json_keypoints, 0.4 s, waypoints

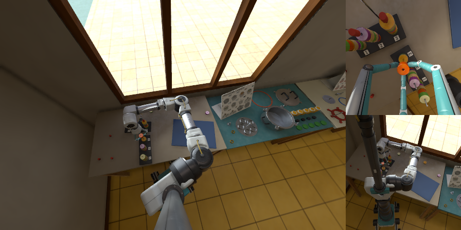R 447 10 148, 0 0 -100, -100 -9 0, 30, tips 0 -22 199, 18 11 199, -18 11 199. Base. Camera 35 -42 1094, 40 -26 -88, -55 -83 0
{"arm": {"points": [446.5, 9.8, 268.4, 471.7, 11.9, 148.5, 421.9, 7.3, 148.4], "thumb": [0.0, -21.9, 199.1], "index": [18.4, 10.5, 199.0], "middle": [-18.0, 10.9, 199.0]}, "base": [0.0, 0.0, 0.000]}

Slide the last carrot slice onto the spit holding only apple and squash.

{"arm": {"points": [446.6, 9.4, 195.4, 464.3, 11.0, 75.5, 429.4, 7.7, 75.4], "thumb": [0.0, -12.4, 196.8], "index": [5.2, 2.0, 194.2], "middle": [-5.4, 3.2, 195.1]}, "base": [-0.1, -0.1, 0.000]}
